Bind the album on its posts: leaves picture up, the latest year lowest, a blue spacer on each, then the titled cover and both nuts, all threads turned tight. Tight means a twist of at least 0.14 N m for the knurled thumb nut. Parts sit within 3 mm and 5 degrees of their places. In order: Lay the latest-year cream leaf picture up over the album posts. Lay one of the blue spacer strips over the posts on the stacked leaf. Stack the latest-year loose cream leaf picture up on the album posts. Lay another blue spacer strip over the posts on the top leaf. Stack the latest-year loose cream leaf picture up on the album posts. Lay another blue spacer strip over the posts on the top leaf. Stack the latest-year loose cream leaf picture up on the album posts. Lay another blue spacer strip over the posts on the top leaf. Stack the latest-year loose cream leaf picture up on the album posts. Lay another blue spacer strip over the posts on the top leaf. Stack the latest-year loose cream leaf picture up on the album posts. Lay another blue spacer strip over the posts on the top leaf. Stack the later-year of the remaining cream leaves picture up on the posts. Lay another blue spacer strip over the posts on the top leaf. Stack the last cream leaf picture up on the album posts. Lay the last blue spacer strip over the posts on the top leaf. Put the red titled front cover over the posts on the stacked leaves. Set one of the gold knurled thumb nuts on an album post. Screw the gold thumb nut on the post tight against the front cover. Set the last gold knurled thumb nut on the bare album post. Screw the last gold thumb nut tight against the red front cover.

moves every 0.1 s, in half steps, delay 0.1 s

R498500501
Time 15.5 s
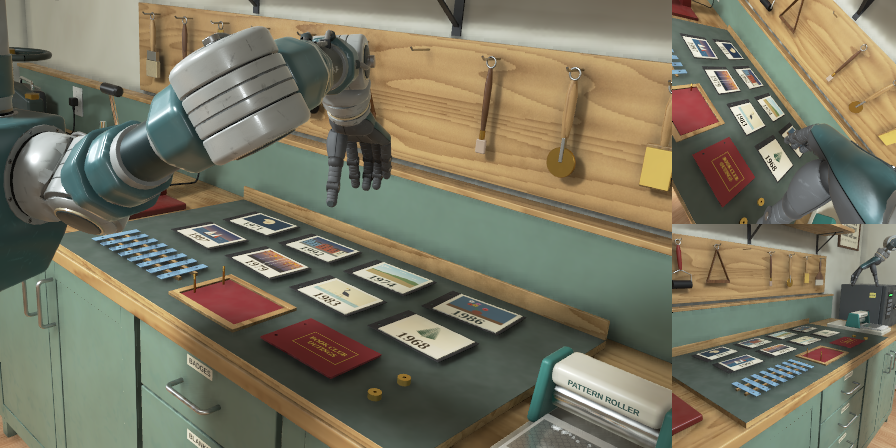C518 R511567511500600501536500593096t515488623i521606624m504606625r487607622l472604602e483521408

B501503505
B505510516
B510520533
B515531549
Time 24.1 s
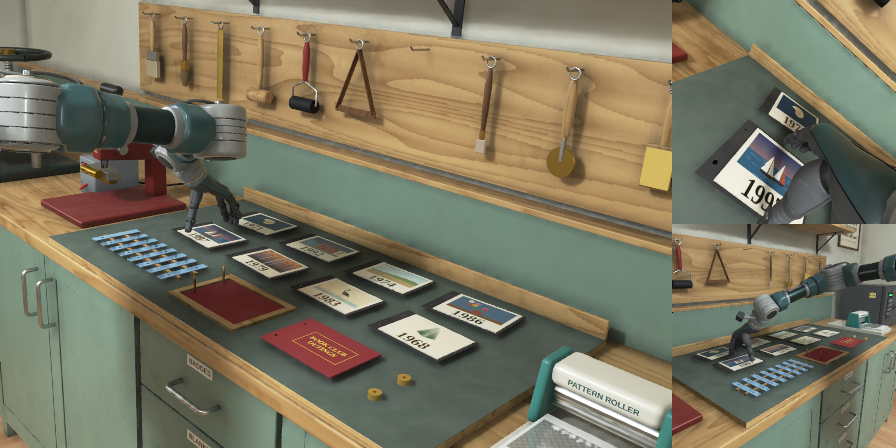C518 R435634661497600504569499573096t515488623i521606624m504606625r487607622l472604602e454561568

Ri502509496m500515496r498517493l499488506
Ri502508496m500514496r498517492l497487506
Ri501507496m500510497r499511494
Ri500507496m500506499l499496501
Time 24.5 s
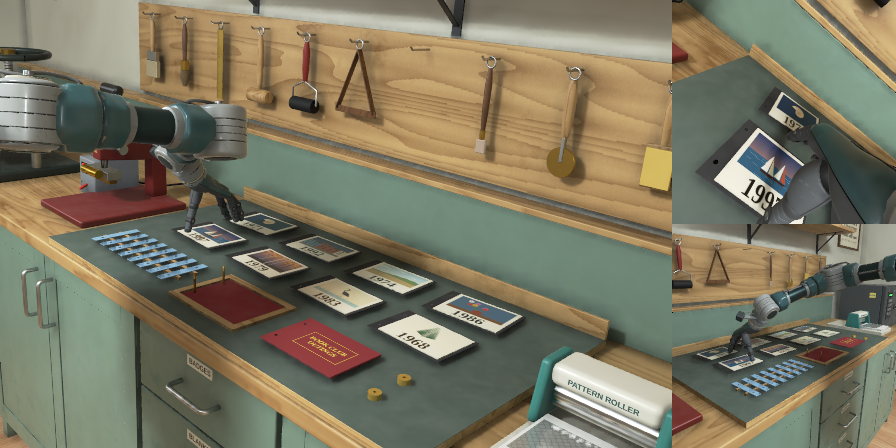C518 R435634661497600505569499573096t515488623i523611622m504622621r486624614l470592608e454561568

Ri500507496l501496501
Ri501507496l501496501
Ri501507496l501495501
Ri501507496
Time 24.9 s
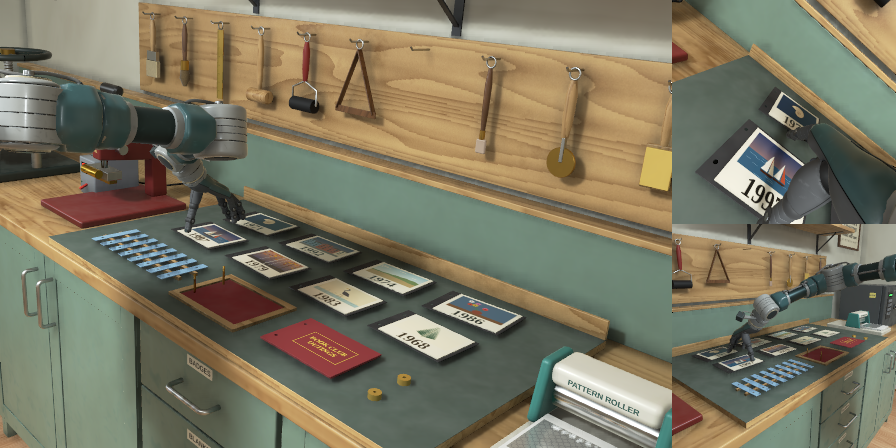C518 R435634661497600504569499573096t515488623i523616620m504626621r485627613l470586610e454561568

Ri500507496l501497500
Ri500507496l501497500
Ri500507495l501497500
R498500499i500502499l500499500
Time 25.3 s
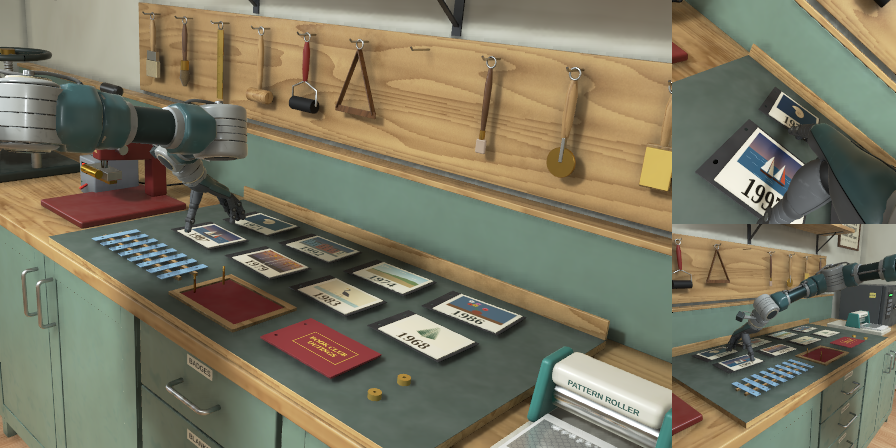C518 R435634661497600504569499573096t515488623i523623616m504626621r485627613l471582610e454561568

R495512497i500502499
R493524496501500498500
R492530494i500502499
R494526495i500502499
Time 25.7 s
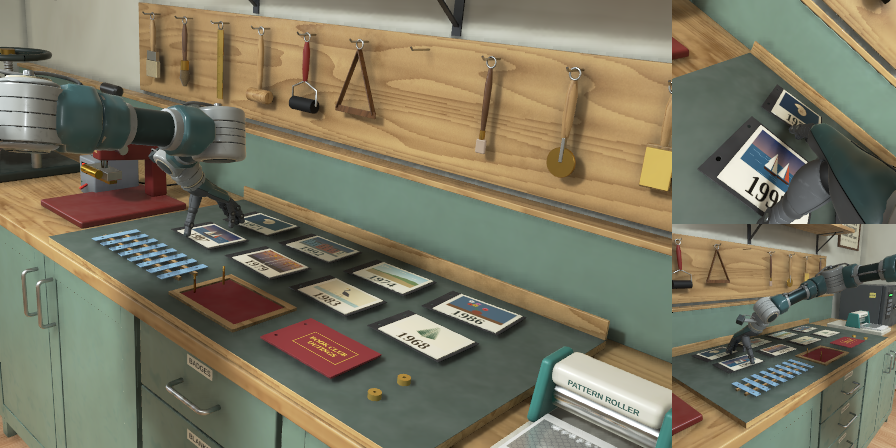C518 R434638661498600505569498573096t515488623i523624615m504626621r485627613l471581610e453563568

R497520497i500502499
R499514498i501502499
R498506499i501502498e493500506
R498500499
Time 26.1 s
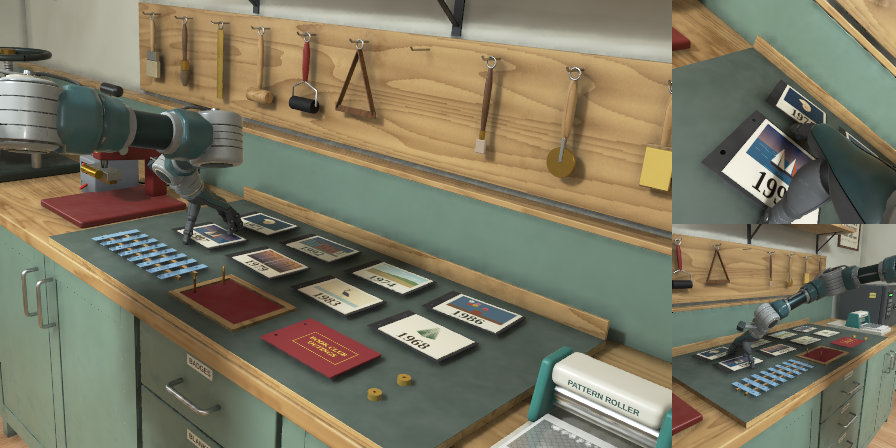C518 R434642661498600505569498572096t515488623i524627613m504626621r485627613l471581610e452565569

Rt500502501
Ri500502499
Rt500492497m500494503
Rt500494498
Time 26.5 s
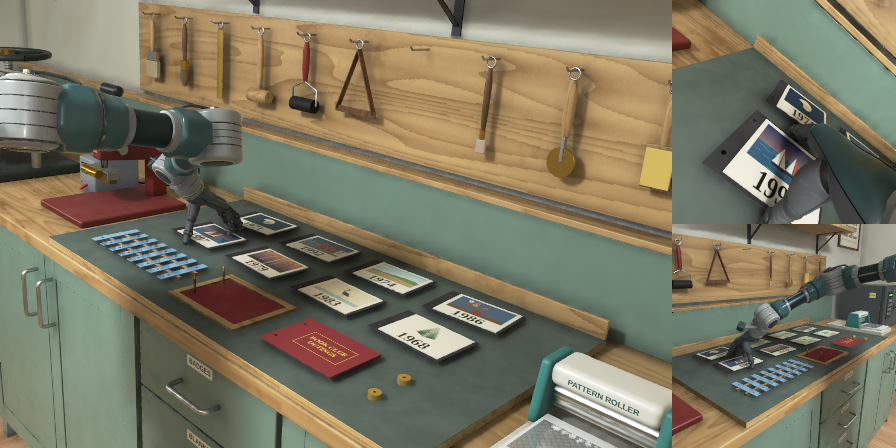C518 R434642661498600505569498573096t515487623i524626614m504625622r485627613l471581610e451564569

Rt500496498i500501499m500494502
Rm500494502
Rt500502501m500494502
Rt500504502m500494502
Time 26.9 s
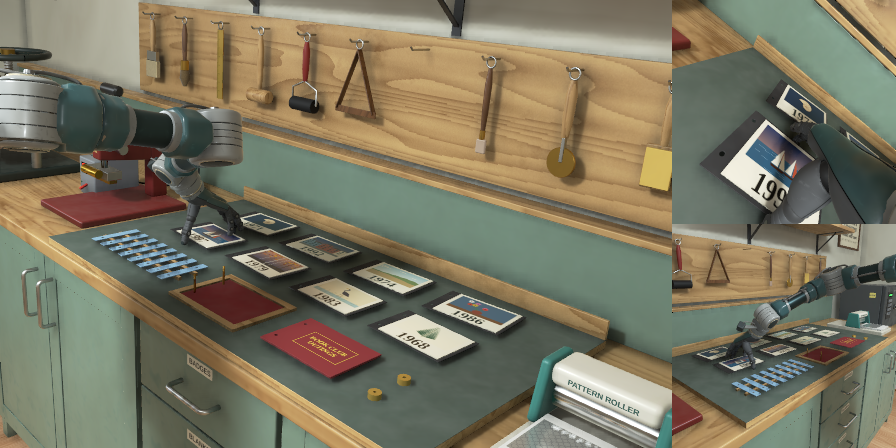C518 R434642661498600505569498572096t515483621i524627613m504618624r485627613l471581610e451564569

Rm500494502
Rt500501500i500499501
Rm500495501
Rt499502500m500495501
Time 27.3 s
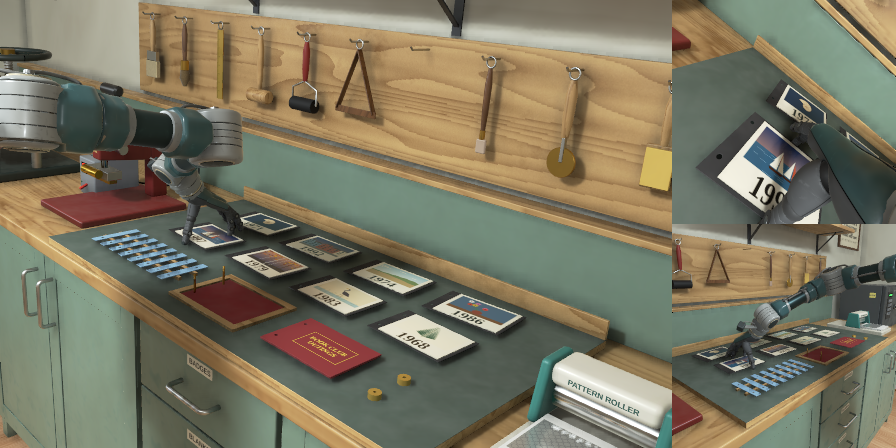C518 R434642661498600505569498572096t515485622i524627613m504613626r485627613l471581610e451564569

Rt499502501
Ri500501499
Rt500503501
Rt501503501
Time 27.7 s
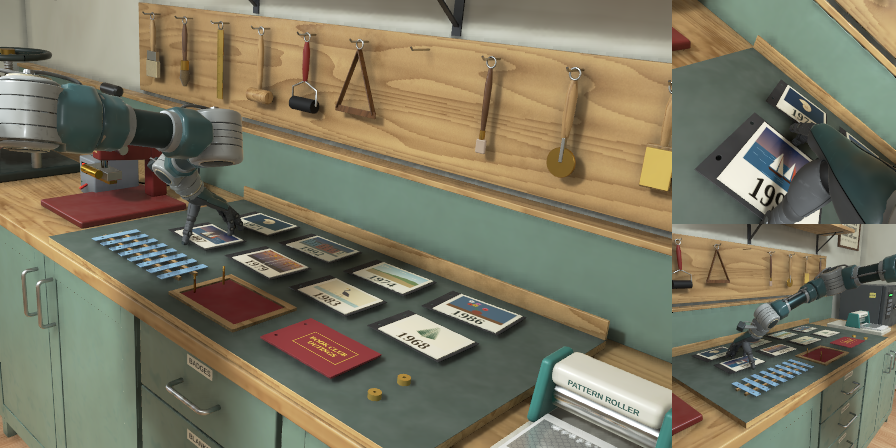C518 R434642661498600505569497572096t515485622i524627613m504612626r485627613l471581610e451564569

R499504498
R499508498
R497508497t500503501i500499501
R497506497
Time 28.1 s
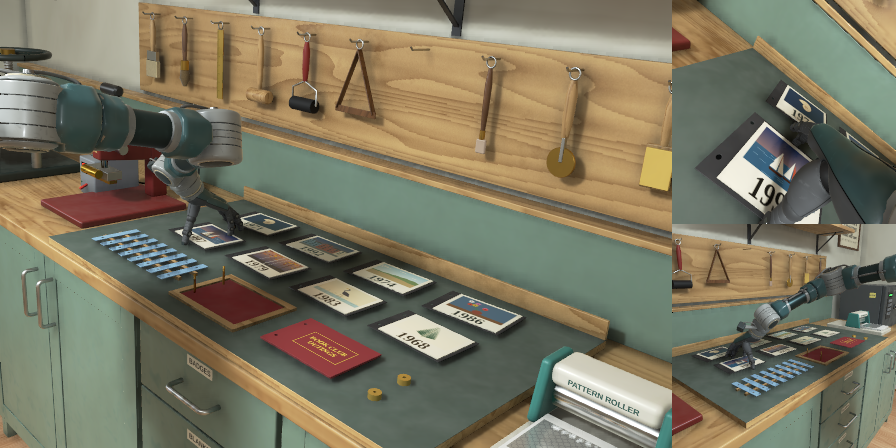C518 R434642661499600506569497572096t515484622i524627613m504612626r485627613l471581610e451565569

R499494498t499503501
R499478496i499500500
R498454494i500501499
R499438490
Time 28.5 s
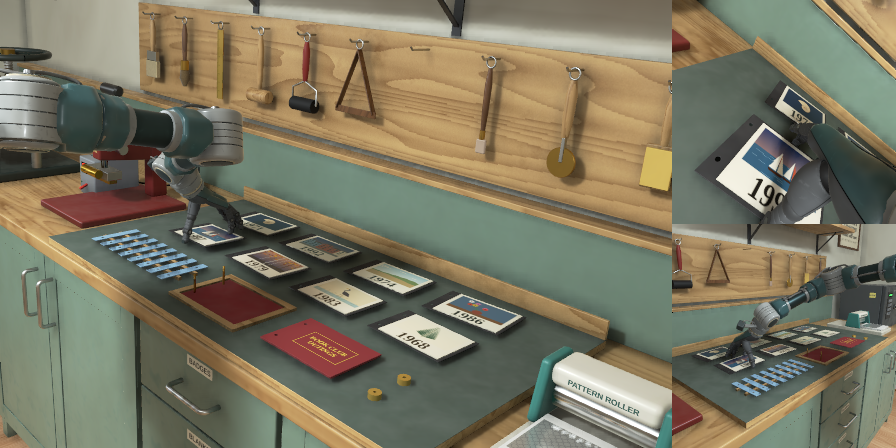C518 R434639661498600505569498572096t515484622i523627613m504611626r485627613l471581610e453563569

R501440483i501500500
R502454479t500503501
R501474483i500499501
R500488492t501503501
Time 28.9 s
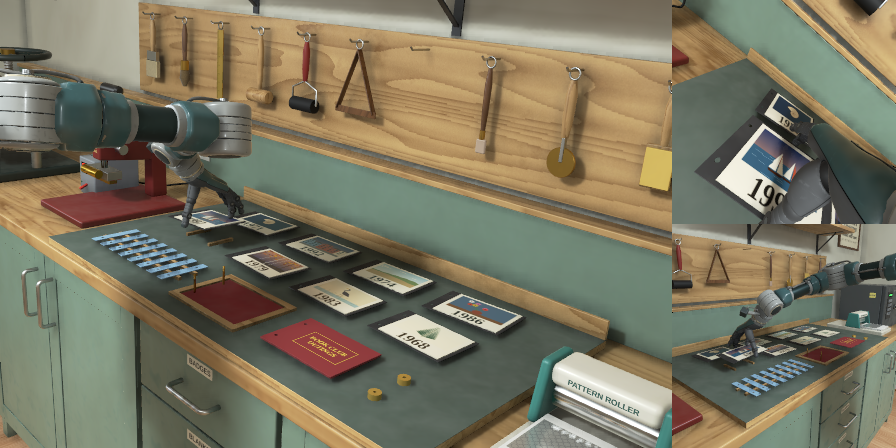C518 R435629657498600505569497572096t515485622i524627613m504611626r485627613l471581610e457559565

hold
hold
hold
R505498476e515490485
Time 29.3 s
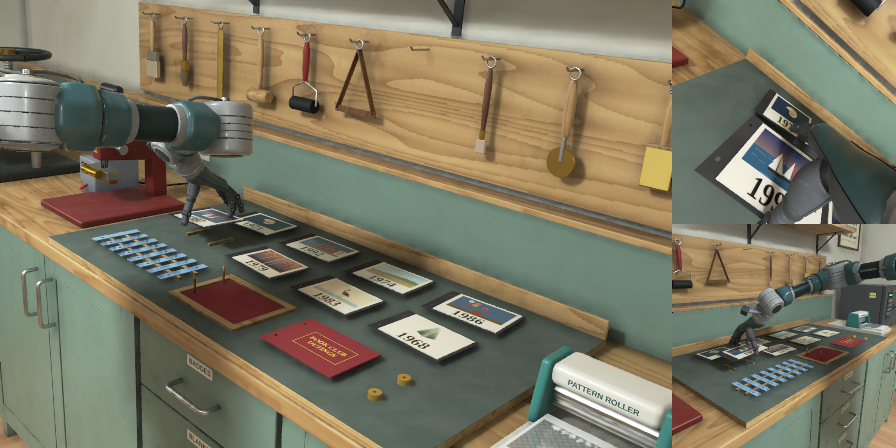C518 R434629657498600505569498573096t516485622i524626613m504612626r485627613l471581610e457559565

R515498450501500502500
R529496419
R535496398503498503500
R540496380
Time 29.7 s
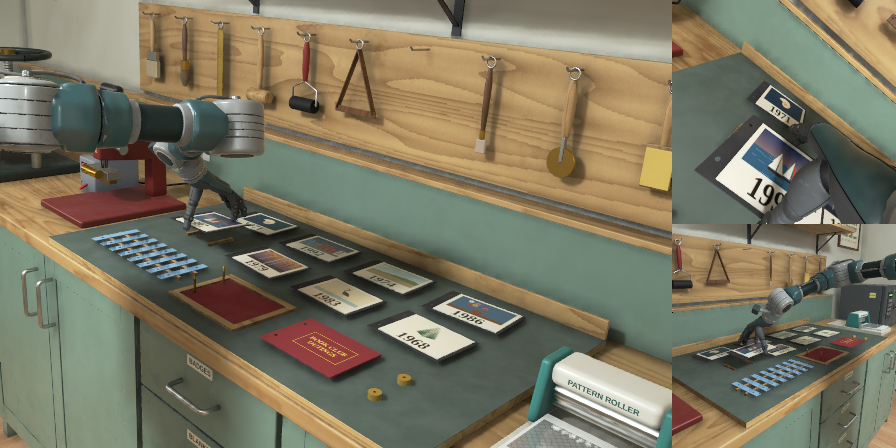C518 R439629643497600506568497573096t516485622i524626613m504611626r485627613l471581610e466557553

R542496371501496504500
R543496369501496502500
R545496368501496502500
R543496369501496504500
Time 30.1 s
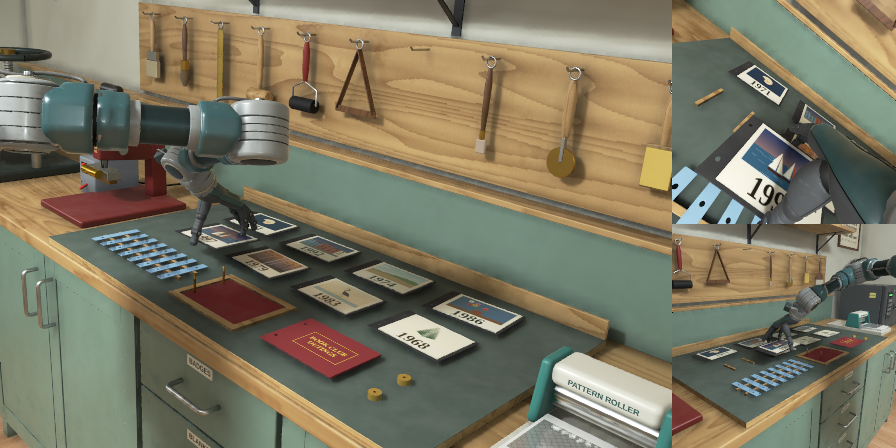C518 R449628617496600508567497574096t516485622i524626613m504611626r485627613l471581610e476552529

R543496369
R543496369501498502500e508458362
R544496371502498501500e494456358
R543496375503496503500e481454362
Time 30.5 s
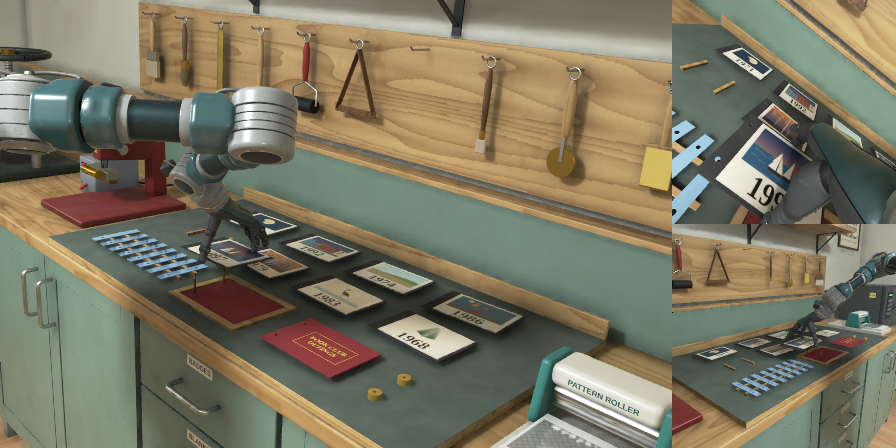C518 R457628594495599509565497576096t516485622i524626613m504611626r485627613l471581610e478546508

R541498382e472454373
R532500403501498502500
R523506427501498502500
R513512457
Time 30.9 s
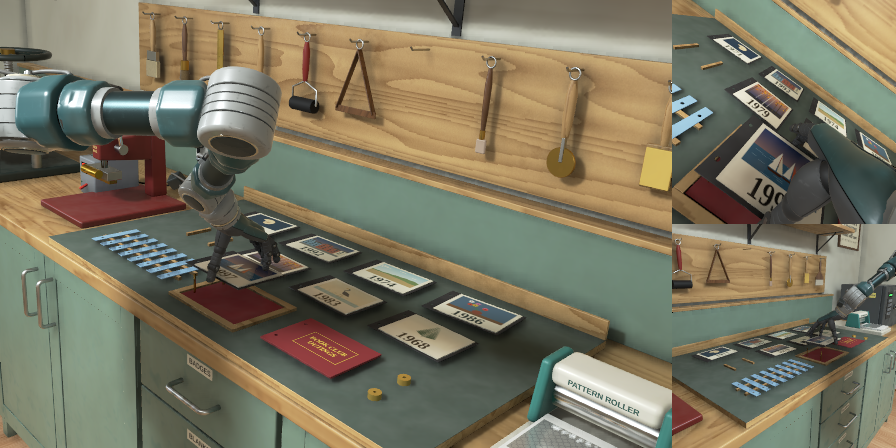C518 R465628571493599510564496577096t516485622i524626613m504611626r485627613l471581610e472536479

R506516477
R502514493
R501508498
R498504501
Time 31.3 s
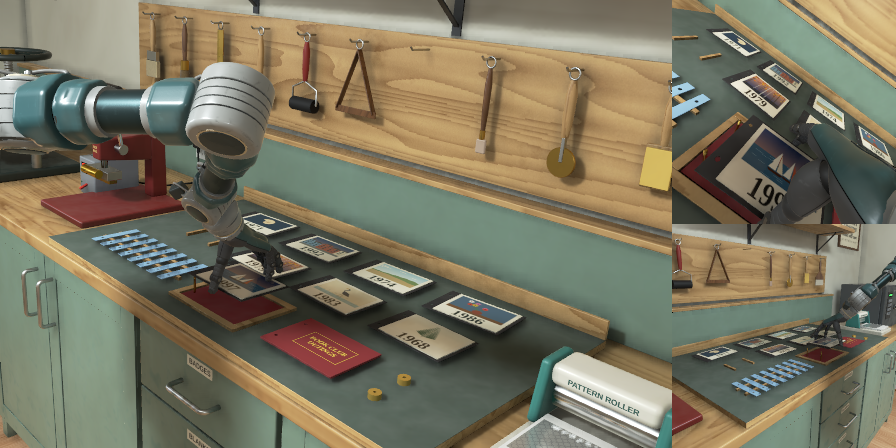C518 R466630568493599510563497577096t516485622i524626613m504611626r485627613l471581610e471536477

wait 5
R498500501
hold
hold
hold
R489500512
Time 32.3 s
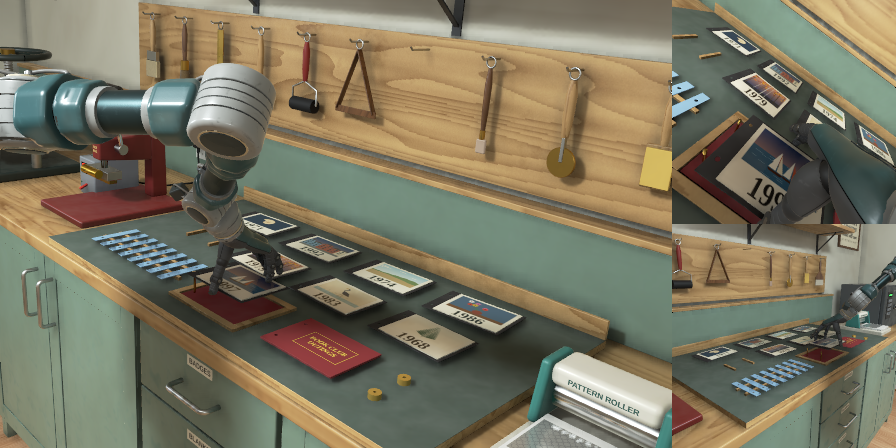C518 R466631568493599510564497577096t516485622i524626613m504611626r485627613l471581610e471536478

R481502522
R480504524502500499500
R484506517
R490508509
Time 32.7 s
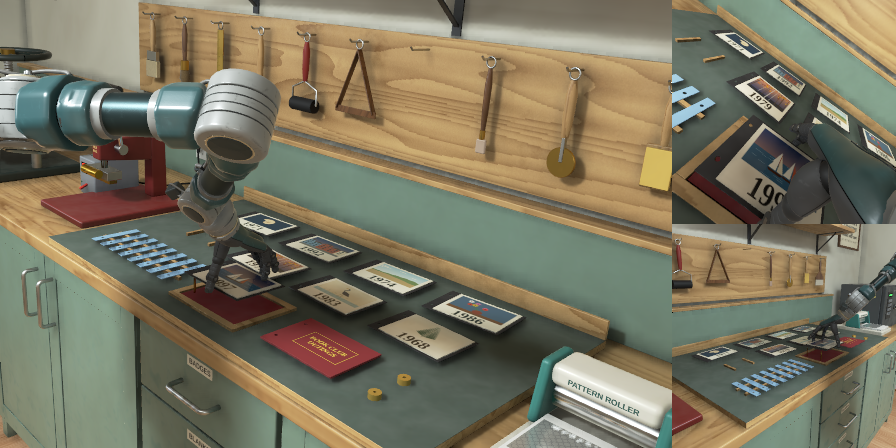C518 R463632572493599511564496577096t516485622i524626613m504611626r485627613l471581610e473539482

R495510504
R498510501
R499512498
R499518498
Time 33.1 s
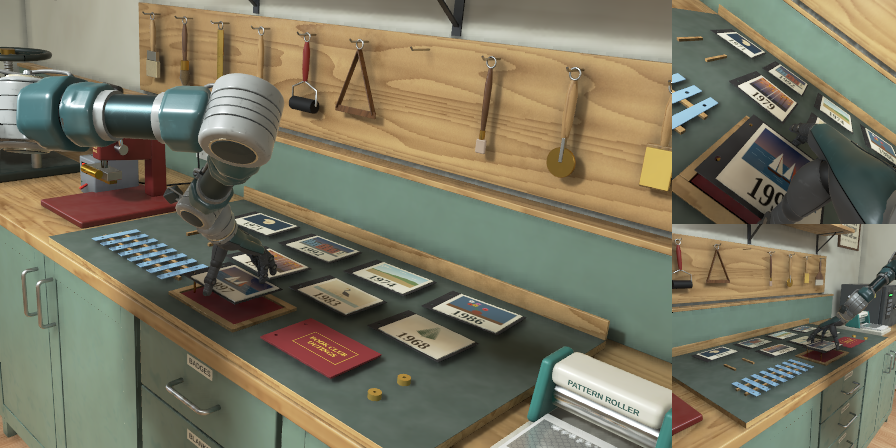C518 R463634572493599511564496577096t516485622i524626613m504611626r485627613l471581610e474540483

R498526499
R498528501
R496528501
R498516499
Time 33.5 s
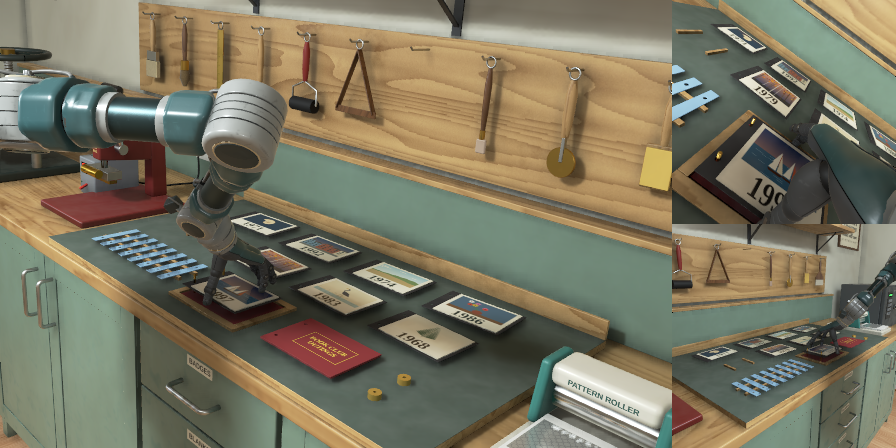C518 R463640572493599511564496577096t516485622i524626613m504611626r485627613l471581610e475543486

R498506499
Rt499503501i500502499
hold
Rt499501500m500506498
Rt499504501i500502498
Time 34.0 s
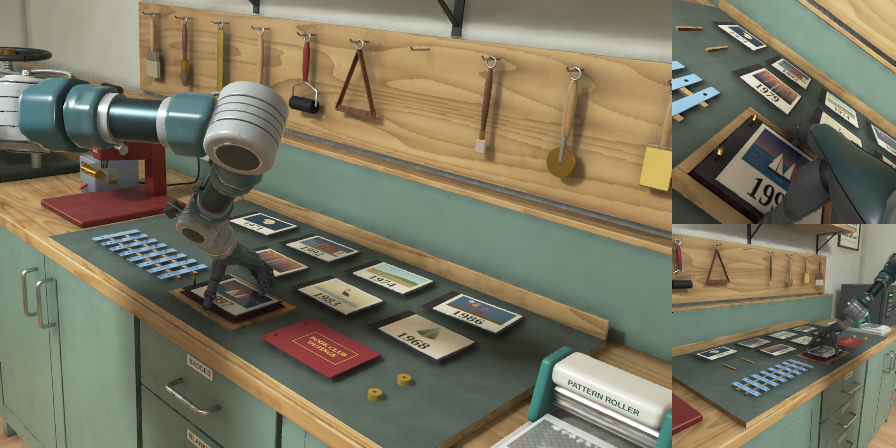C518 R463640572493599511564496577096t515485622i524627613m504612626r485627613l471581610e475543487

R498500501t500504501m500506498
Rt501503501m500506497
Rt502502501i500502498m500504498
Rt503502501m500502499
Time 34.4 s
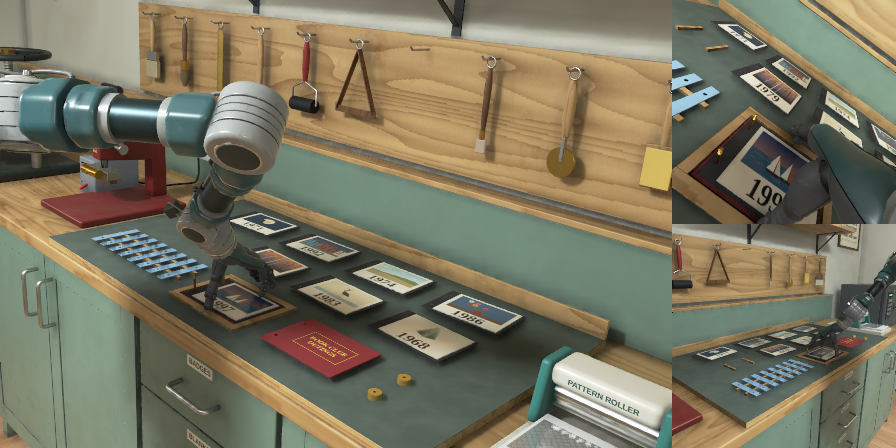C518 R463641572493599511564496577096t515488622i524625614m504620623r485627613l471581610e475543487

Rm500500501
Ri500502499
Rm500501500
Rt500501500i500502498m500502499
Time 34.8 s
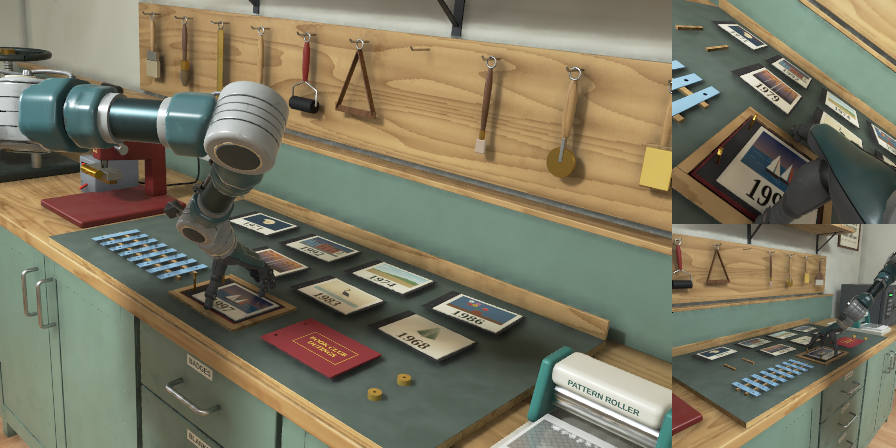C518 R463641572493599511564496577096t518489623i524626614m504622623r485627613l471581610e475543487

Rt499501500i500502498
Ri500501499m500501500
Ri500499501
R498498501i500500501m500502500l501497499
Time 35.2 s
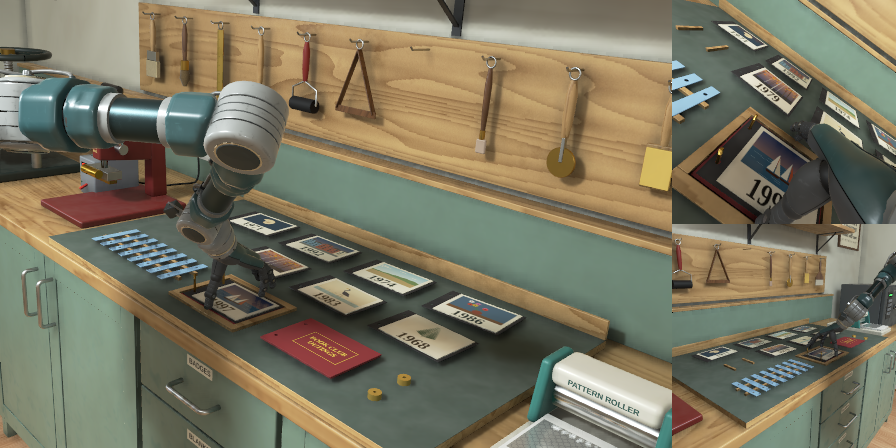C518 R463641572493599511564496577096t517490623i524627613m504624622r485627613l471581610e475543487

R498484499
R495466497l501496499
R490444503m500501499
R481434514
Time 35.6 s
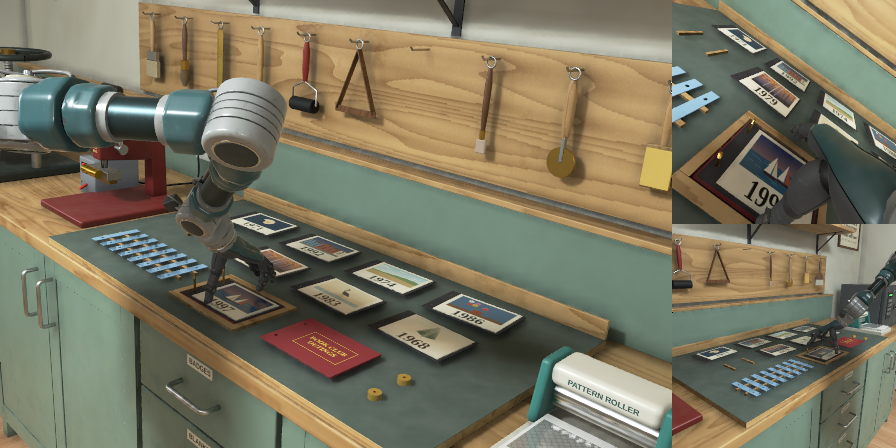C518 R462634572493599511564496577096t517490623i524625614m504626622r485627613l472576609e474540484

R453452539497500497500
R425478563494502493500m500501499
R405496582491500492500
R398502588491500492500
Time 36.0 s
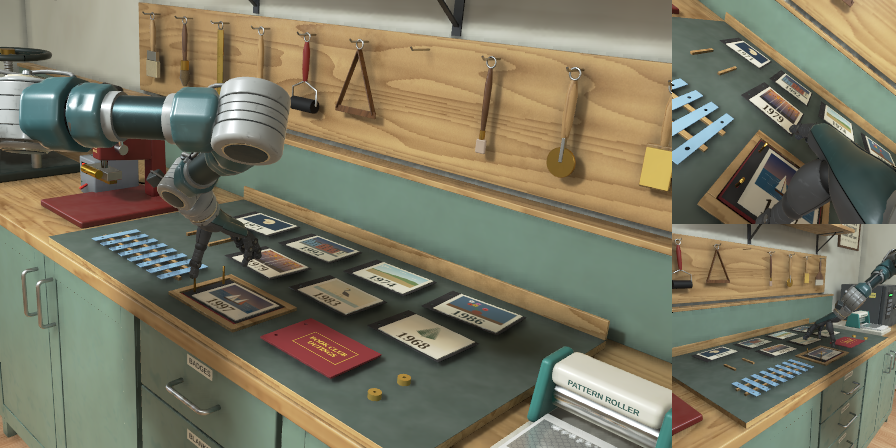C518 R452628581495600508564496577096t517490623i524625614m504627621r485627613l472576609e476541491

R401504583492500494500
R411504574494502493500
R430512553496500495500
R452522537497500497500
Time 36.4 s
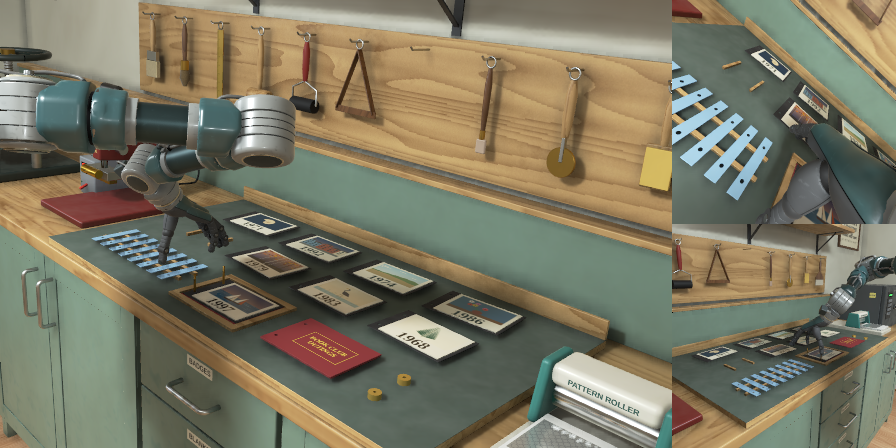C518 R431629598500600503564498577096t517490623i524625614m504627621r485627613l472576609e476552529

R476526517
R489522505
R496514499
R498508499
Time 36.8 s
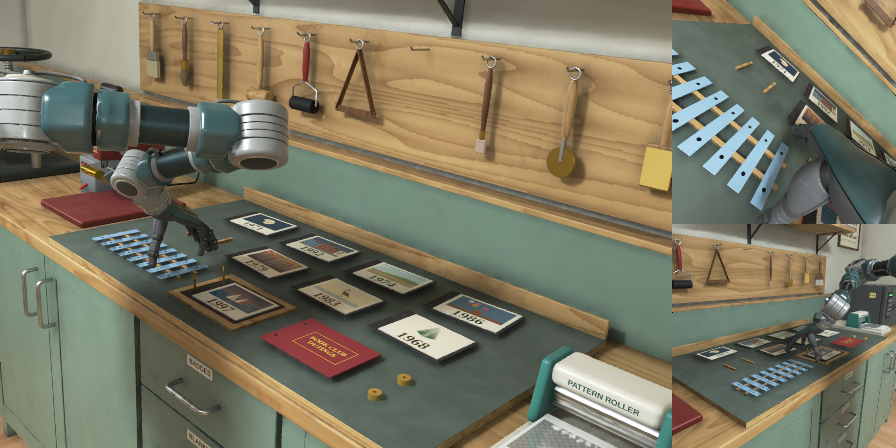C518 R428634601501600502564498576096t517490623i524625614m504627621r485627613l472576609e474555535

hold
hold
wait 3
R499498496
hold
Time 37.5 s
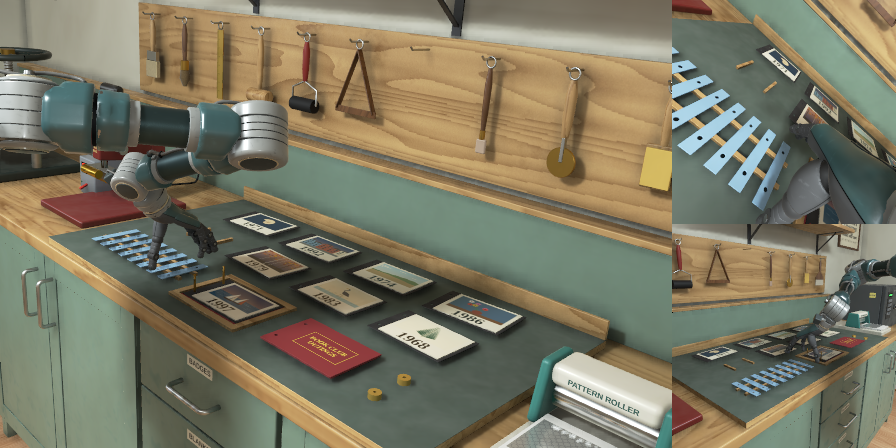C518 R428635601501600502564498577096t517490623i524625614m504627621r485627613l472576609e474555535

hold
hold
Rt499499500
hold
Rt499498500
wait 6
R499512502499502498500i500502498
R500524508e493504519
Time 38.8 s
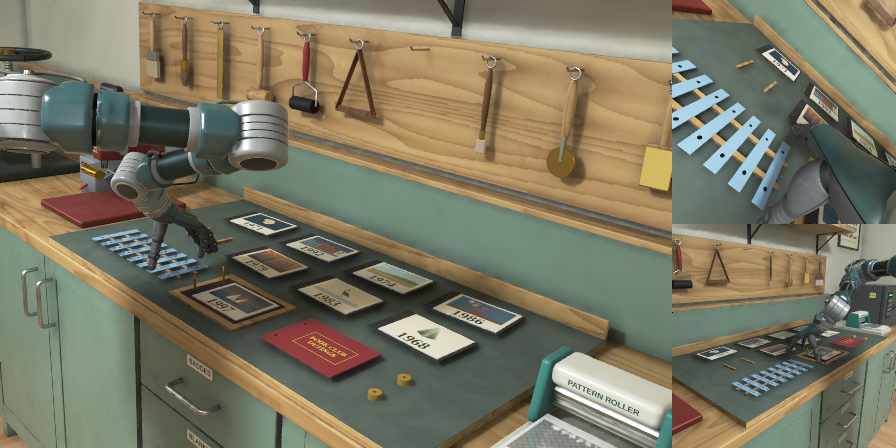C518 R429635601501600502564498576096t516488623i524625614m504627621r485627613l472576609e474555535

R500530508499502498500e493502521
R501526504i500502498e495504512
R499522498
R499516496i500502498
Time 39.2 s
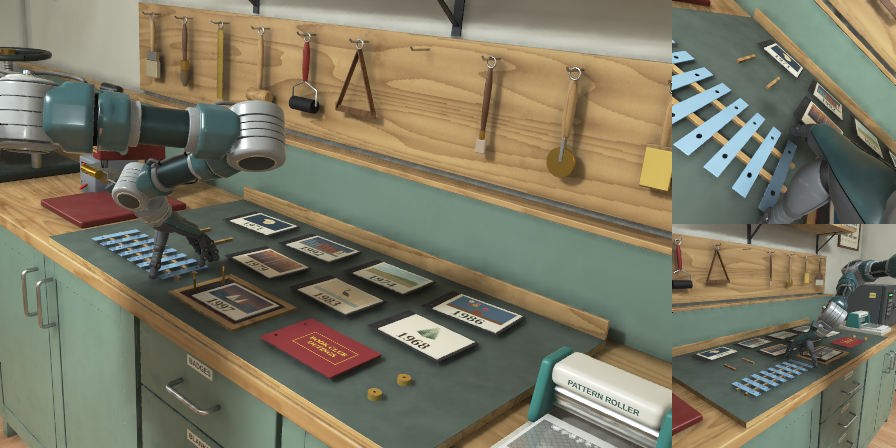C518 R429641602502600501565498576096t516488623i523623616m504627621r485627613l472576609e473557539

hold
Ri500502499
hold
hold
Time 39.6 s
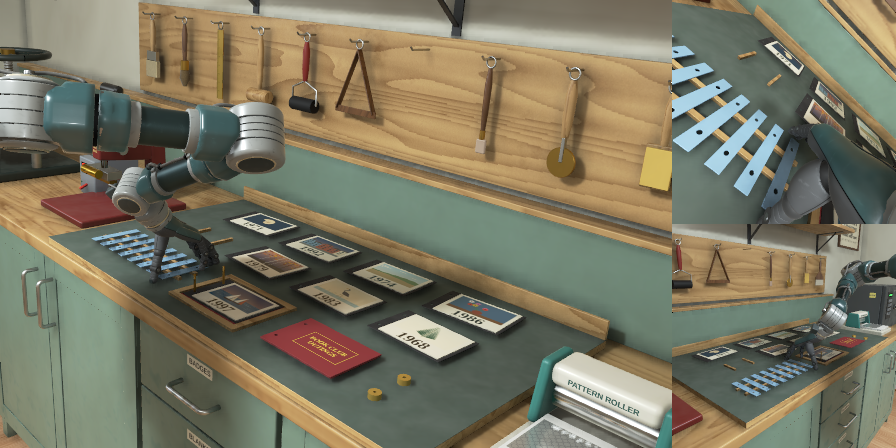C518 R429642602502600501565498576096t516488623i523623616m504627621r485627613l472576609e472557539

Ri500502499m500494503
Ri500502499
Rm500494503
Ri500502498m500494502
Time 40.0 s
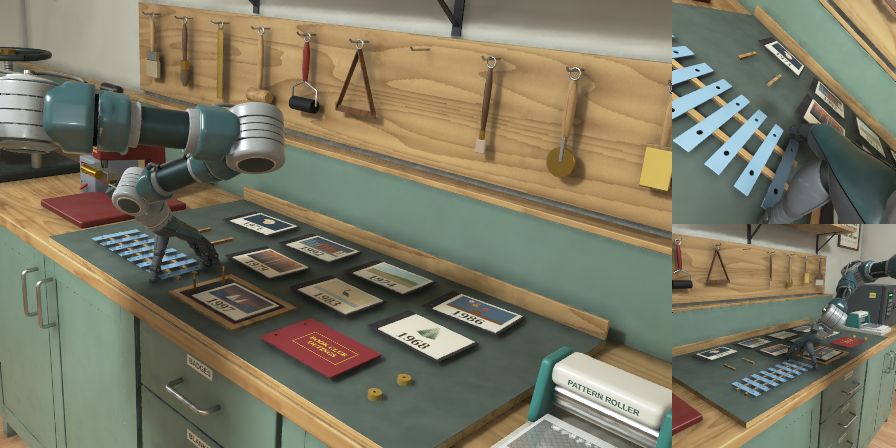C518 R429642602502600501565498576096t516488623i523626614m504621624r485627613l472576609e472557539

Rm500494502
Ri500501499m500494502
Ri500499501m500495501
Rt499502501m500494502
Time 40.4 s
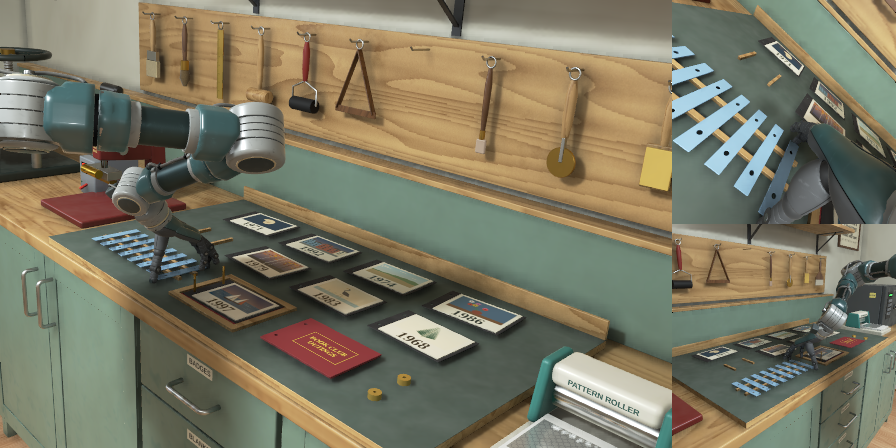C518 R429642602502600501565498576096t515487623i523627613m504615625r485627613l472576609e472557539

Ri500499501m500494502
Rt499502501i500501500m500494502
Rt499501500
Rt499500500i500501499
Rt499498499
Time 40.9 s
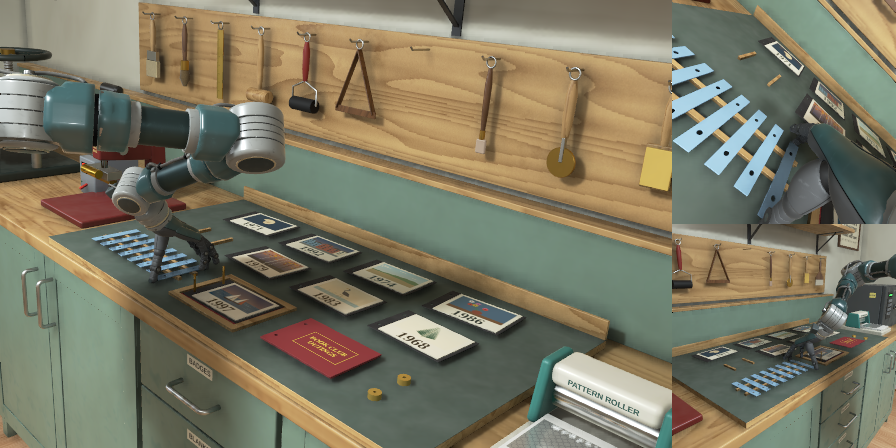C518 R429642602502600501565498576096t514485622i523625614m504612627r485627613l472576609e472557539

R499504498
R498506499
Rt501501501i501502499
Rt502502501
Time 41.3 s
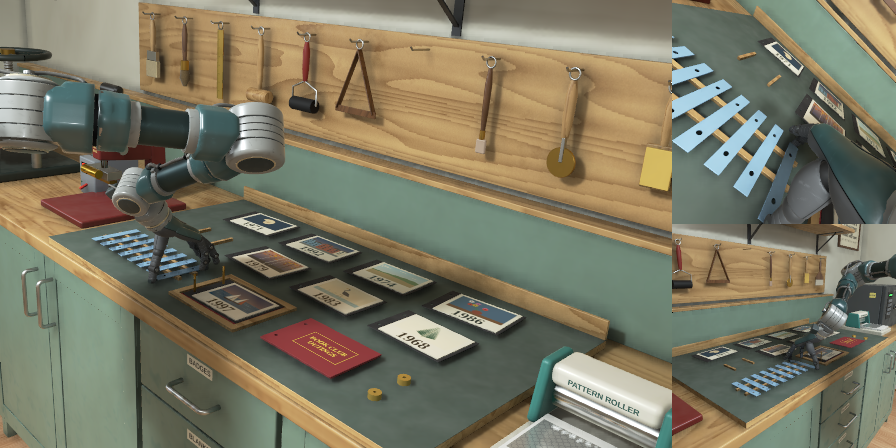C518 R429642602502600502565497576096t514483621i523624615m504611627r485627613l472576609e472557540

R499492498t503503501i500502498
R499476496t501503501i500502498
R501454496t499502501i500501499
R504440493t497502501i500499501m501496501
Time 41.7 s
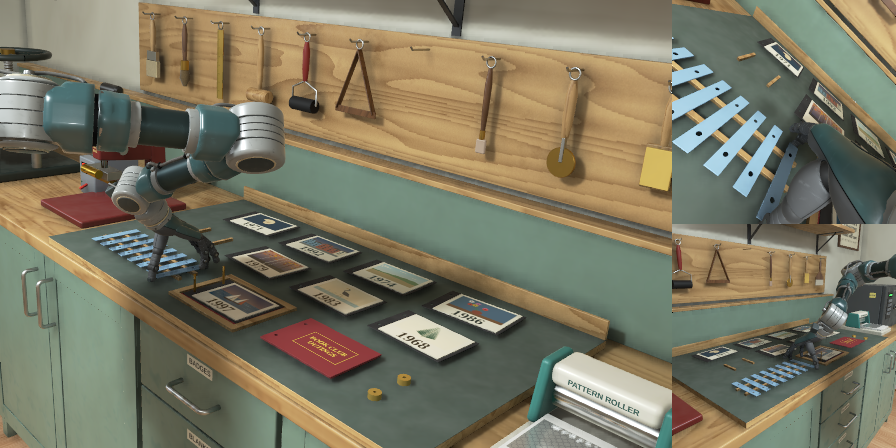C518 R429641602502600502565497576096t516483621i524626613m504611627r485627613l472576609e473557539

R509444489t496502501
R512458484t497503501i500500501
R509476487t499503501
Rt503503502
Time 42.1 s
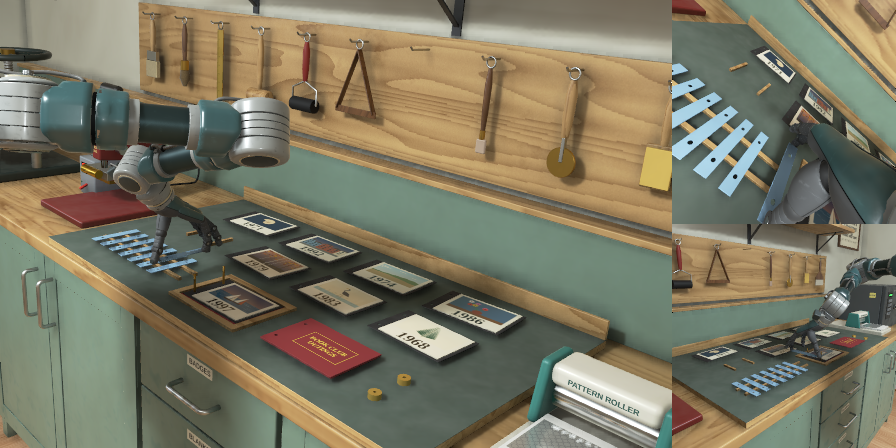C518 R431630600502600501565498576096t513483621i524626614m504610627r485627613l472576609e475553532

hold
hold
hold
R508482491
